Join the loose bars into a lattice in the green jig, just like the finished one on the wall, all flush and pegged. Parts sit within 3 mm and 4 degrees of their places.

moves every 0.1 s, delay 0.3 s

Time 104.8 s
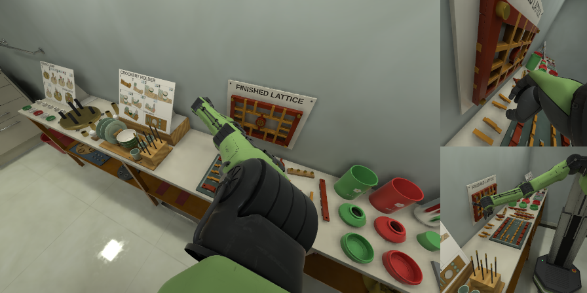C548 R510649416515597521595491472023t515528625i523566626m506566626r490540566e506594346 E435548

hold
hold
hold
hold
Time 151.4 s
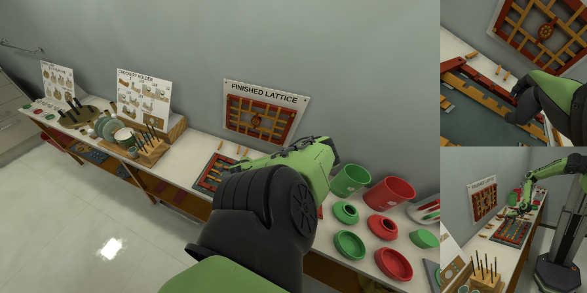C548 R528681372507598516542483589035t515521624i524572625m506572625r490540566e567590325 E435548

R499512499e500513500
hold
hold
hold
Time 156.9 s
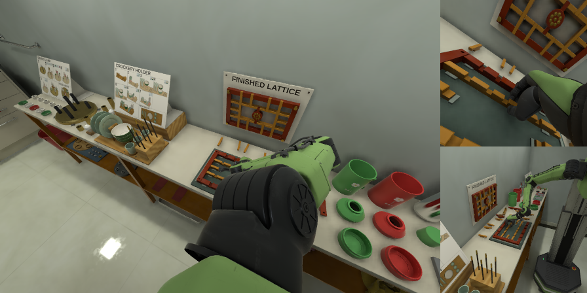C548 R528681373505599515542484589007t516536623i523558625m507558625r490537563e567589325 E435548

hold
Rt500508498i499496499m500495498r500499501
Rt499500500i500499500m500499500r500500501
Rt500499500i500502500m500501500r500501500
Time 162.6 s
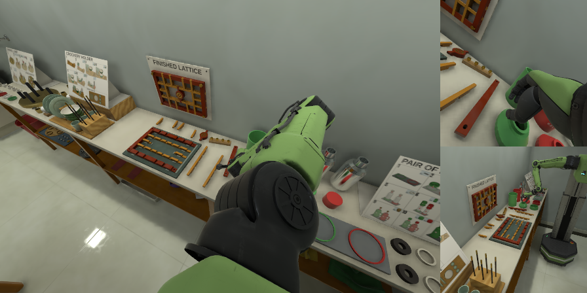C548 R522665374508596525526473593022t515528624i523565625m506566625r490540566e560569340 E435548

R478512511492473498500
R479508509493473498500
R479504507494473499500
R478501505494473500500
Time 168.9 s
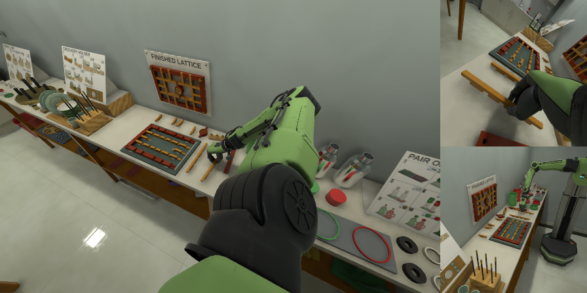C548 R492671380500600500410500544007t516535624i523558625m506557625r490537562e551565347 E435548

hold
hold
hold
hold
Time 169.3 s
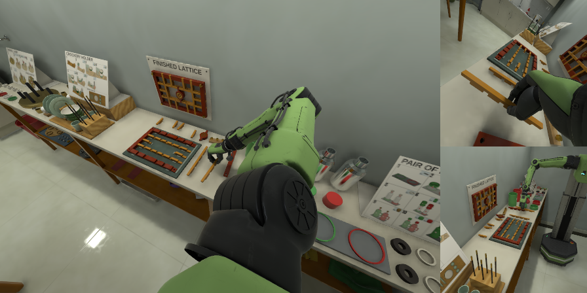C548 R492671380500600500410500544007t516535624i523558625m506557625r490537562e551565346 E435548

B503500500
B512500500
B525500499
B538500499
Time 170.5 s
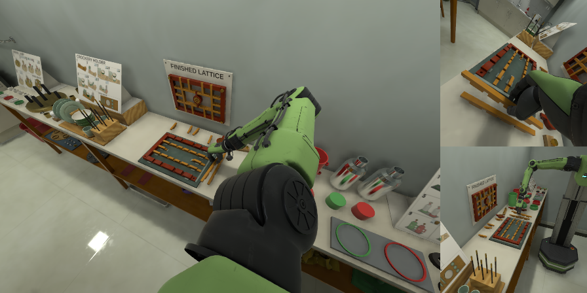C548 R492671380500600500410500544007t516535624i523558625m506557625r490537562e551565346 E435548

B532500499
B519500499
hold
hold
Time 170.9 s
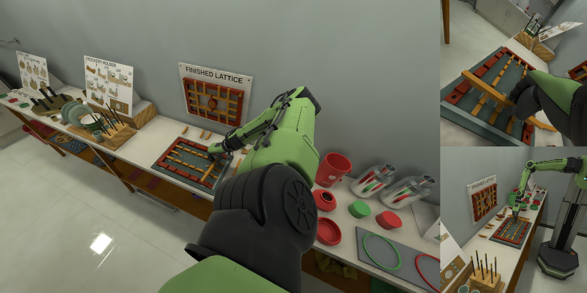C549 R492671380500600500410500544007t516535624i523558625m506557625r490537562e552565346 E435548

hold
hold
hold
R499500500
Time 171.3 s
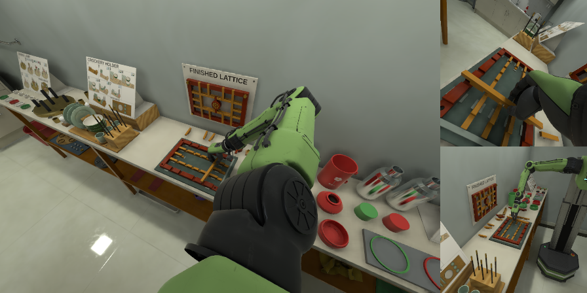C548 R492671380500600500410500544007t516535624i523558625m506557625r490537562e551565346 E435548

hold
hold
R496496503500496502500
R492492507501493504500
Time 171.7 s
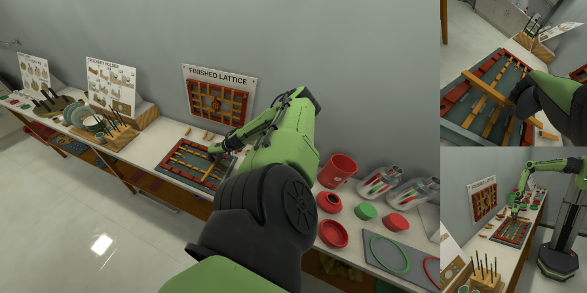C548 R492671380500600500410500544007t516535624i523558625m506557625r490537562e552565346 E435548

R492493506501494504500
R496496503500497503500
hold
R500499500
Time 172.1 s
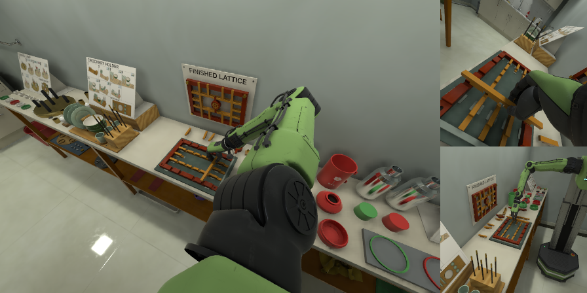C548 R490669381497600501408497539007t516535624i523558625m506557625r490537562e551565347 E435548

hold
hold
R500502500
R500507500e500507500
R500512500e500512500
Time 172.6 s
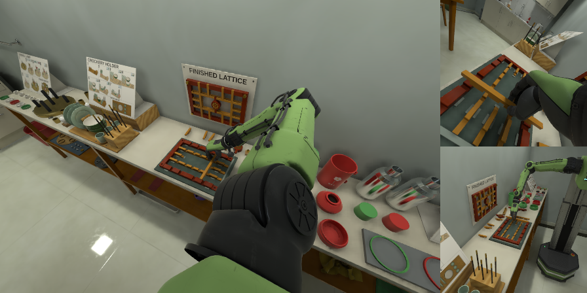C548 R489668382494600500407494536007t516535624i523558625m506557625r490537562e551566346 E435548

R500513500e500513500
Re500508500
hold
hold
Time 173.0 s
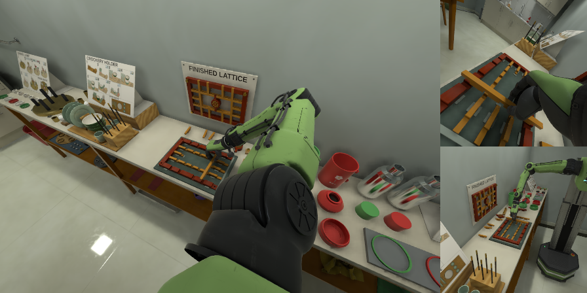C548 R489668382494600500407494537007t516535624i523558625m506557625r490537562e551565346 E435548

hold
hold
hold
R500500500500499499500
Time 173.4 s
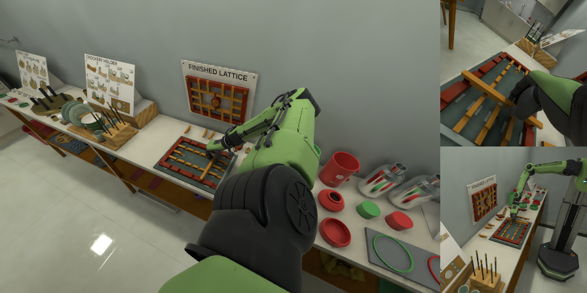C548 R489668382494600500407494537007t516535624i523558625m506557625r490537562e551566346 E435548

hold
hold
hold
hold
hold
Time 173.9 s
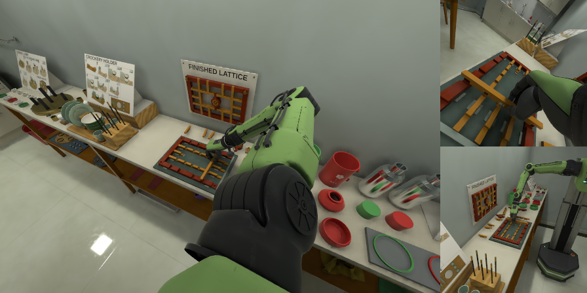C548 R489668382495600500407495536007t516535624i523558625m506557625r490537562e551565347 E435548

R500502500
R500507500e500508500
R500513500e500514500
R499515500e500515500
R499510500e500510500
hold
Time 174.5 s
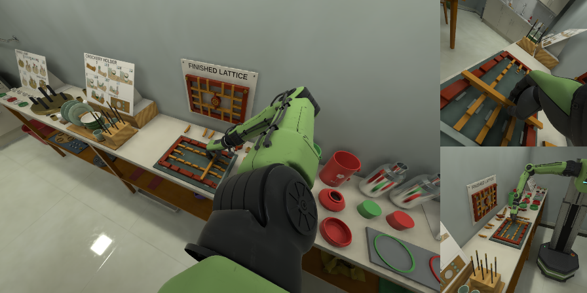C548 R489668382495600500407495536007t516535624i523558625m506557625r490537562e551565347 E435548

hold
hold
hold
hold
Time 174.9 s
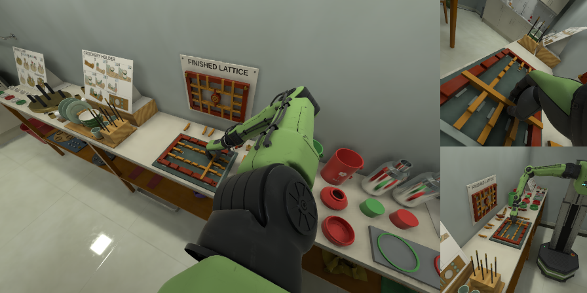C548 R489668382495600500407495536007t515535624i523557625m506556625r490537562e551565347 E435548

R500501500
R500505500e501505500
R500506500e501507500
R500504500
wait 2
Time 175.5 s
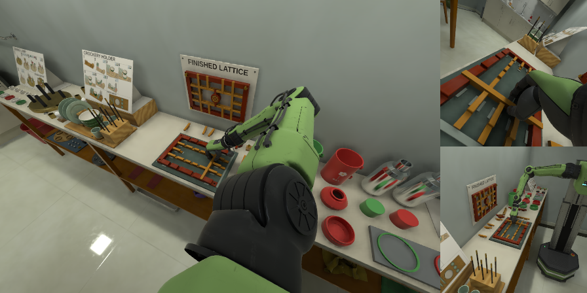C548 R489668382495600500407495536007t516535624i523557625m506556625r490537562e551565347 E435548

Rt501517494r500499502
Rt500508497i499496498m500496498r500499501
Rt500499500i500501500m500501500r500500499
Rt500499500i500502500m500502500r500501499
Rt500498500i500503500m500503500
Rt500497500i500504500m500503500
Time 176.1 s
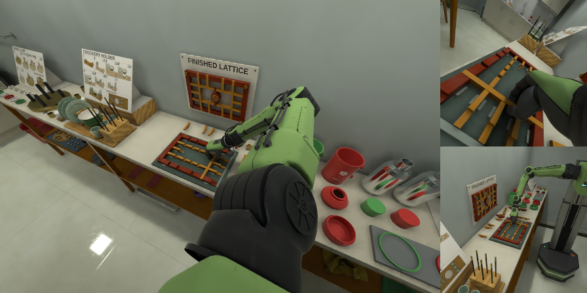C548 R489668382495600501407495536007t515535624i523558625m506557625r490536563e551565347 E435548

Rt500494500i500505500m500506500r500501501
Rt500496500i500504500r500502502
Ri500503500m500504500r500502503
R500499500r500502502
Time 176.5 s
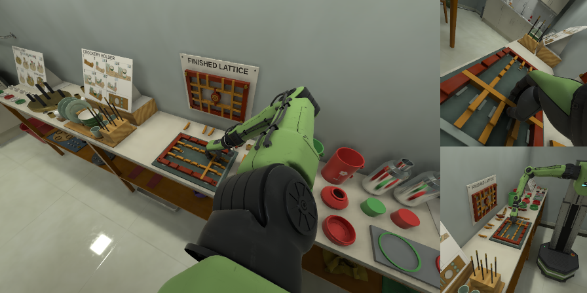C548 R489668382495600501407495536013t515532624i523561625m506560625r490537562e551565347 E435548

R500495500r500501502e500495500
R500487500r500501501e500488500
R500479499e499480501
R500473499e498475502
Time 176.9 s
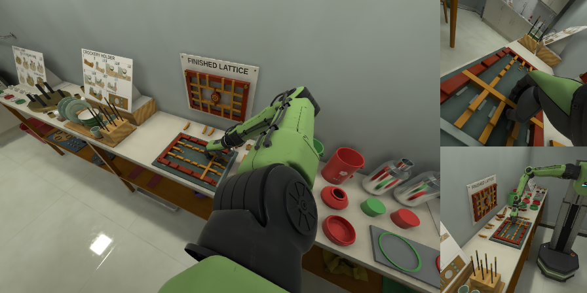C548 R489668382495600500407495536022t515528624i523565625m506565625r490539565e551565347 E435548

R500471499e496473503
R501472499e497474502
R501475499e500477500
R502480498e504482497
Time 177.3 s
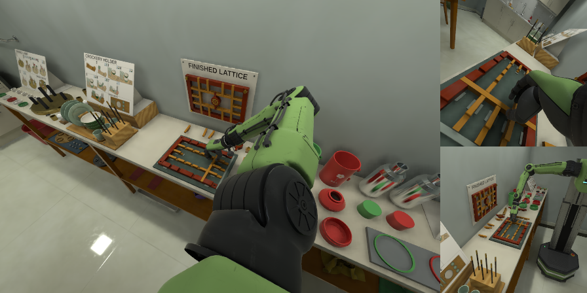C548 R489668382495600500407495535022t515528624i523566625m506565625r490540566e550565347 E435548

R501489498
hold
hold
R499500501
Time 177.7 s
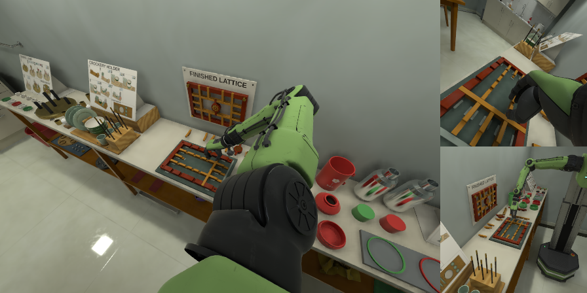C548 R489668382495600500407495536022t515528624i523566625m506565625r490540566e551565347 E435548

hold
R501499499
R509504497498500500500
R521511495497499499500
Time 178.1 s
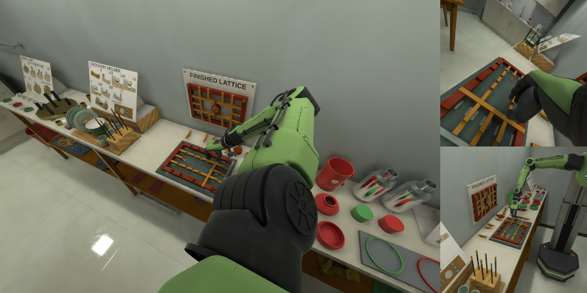C548 R489668382495600500407495536022t515528624i523566625m506565625r490540566e551565347 E435548

R536518491495499498500
R548521486493499497500
R556522482492500497500
R557519481493500497500
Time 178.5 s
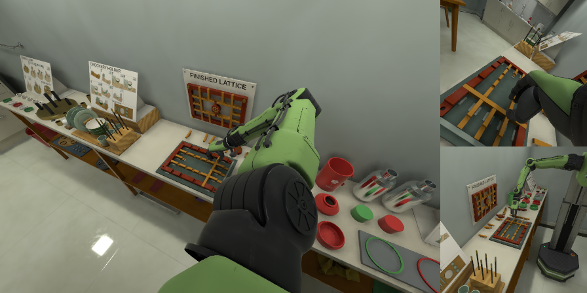C548 R493670381496600498406497535022t515528624i523566625m506565625r490540566e552566346 E435548

R544513485495500497500
R527507490497500498500
R513503495498500499500
R506501497499500499500
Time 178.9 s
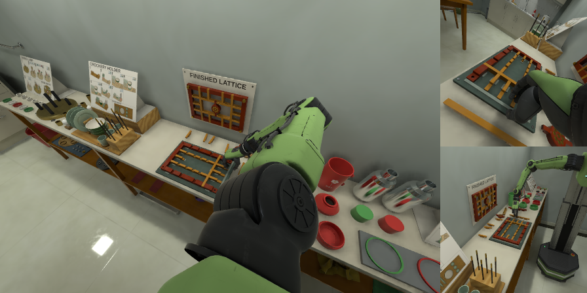C548 R515679374499599488406504535022t515528624i523566625m506565625r490540566e559570341 E435548

R503500499
hold
hold
hold
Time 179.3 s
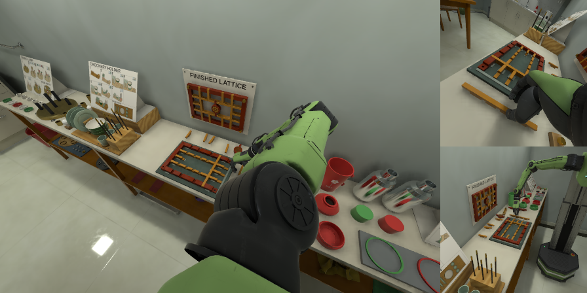C548 R523681371501599485406507534022t515528624i523566625m506565625r490540566e562571339 E435548

R500509499505503500500
R500518498510505499500
R501518497511504500500
R501513499508501501500
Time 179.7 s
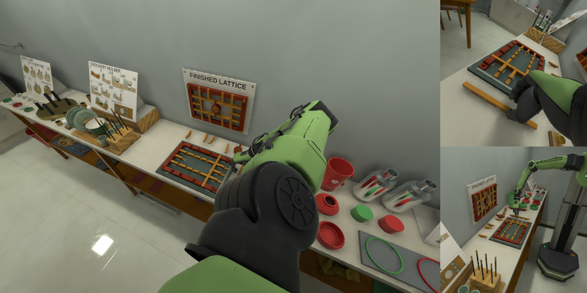C548 R523681372502599485406507535022t515528624i523566625m506565625r490540566e562571339 E435548

R500509499504500501500
R499506500502500501500
hold
hold
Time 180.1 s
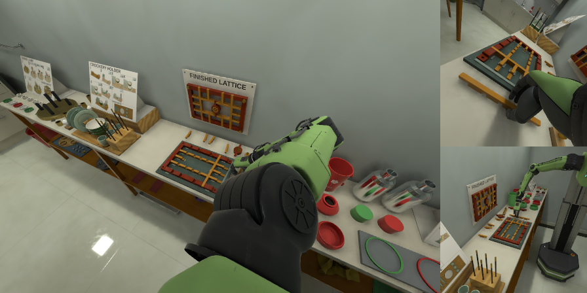C548 R524688371501600498408501539022t515528624i523566625m506565625r490540566e566578332 E435548

hold
Rt500503500i501496500m500496500
hold
Rt500503500i500496500m500496500
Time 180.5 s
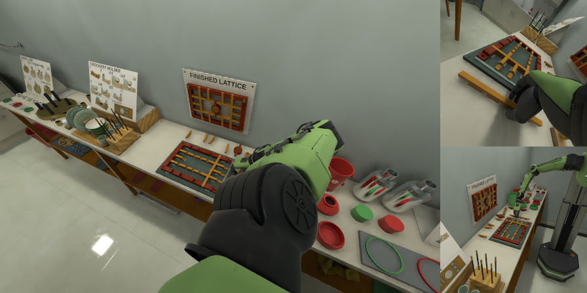C548 R524689371500600499408500539022t515528624i523566625m506565625r490540566e567580331 E435548

Rt500503500i500496500m500496500
Ri500496500m500496500
Rt500503500i500496500m500496500
Rt499503500i500495500m500496500
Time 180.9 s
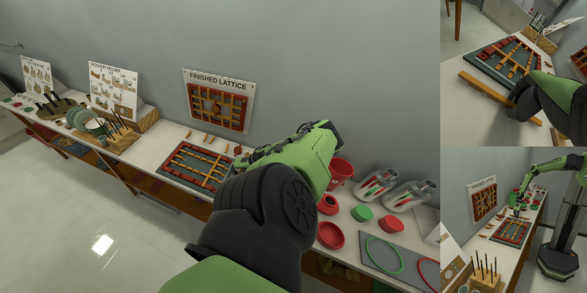C548 R524689371500600499408500539015t515531624i524561625m506561625r490540566e567580331 E435548

Rt499498500i500495500m500498500
Rt500506499i499497499m500498499r500500499
Rt502514495i498495497m500495497r500500497
Rt503521493i498494497m500493496
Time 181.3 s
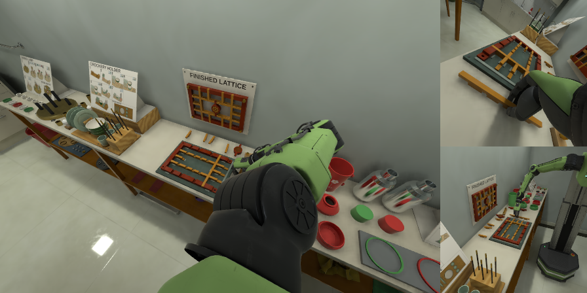C548 R524689371500600499408500539009t515533624i524557626m506557625r490540566e567580331 E435548

Rt502519493i498493497m499492496r500500497
Ri498490497m499491496r500500497
hold
Rr500500497
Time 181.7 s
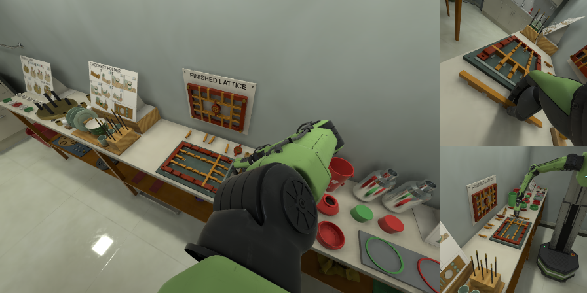C548 R524689371500600499408500539007t516535624i524557625m507557625r490540563e567580331 E435548

hold
Rr500501497
Rr500498502
Rr500499502
Rr500499502
